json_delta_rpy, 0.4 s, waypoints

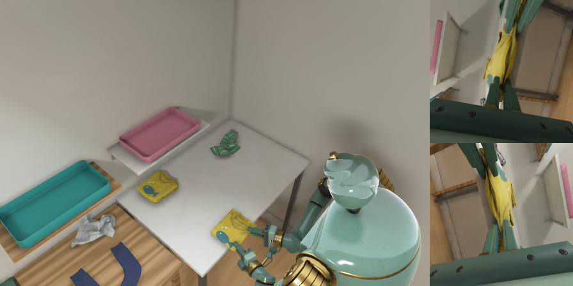R 422 -40 790, 94 31 -12, 13 0 99, 8. L 422 63 790, 95 -29 -12, -13 1 -99, 8. Base. Camera -14 716 2106, 49 -56 -67, -75 -66 1

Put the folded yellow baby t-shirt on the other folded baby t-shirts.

{"right": {"position": {"x": 0.6, "y": -0.2, "z": 4.8}, "rotation": {"roll": 0.0, "pitch": -0.1, "yaw": 0.0}, "grip": 0.06}, "left": {"position": {"x": 0.4, "y": 0.1, "z": 5.7}, "rotation": {"roll": 0.0, "pitch": -0.1, "yaw": 0.0}, "grip": 0.06}, "base": {"forward": -0.1, "left": 0.0, "turn_left": 0.0}}
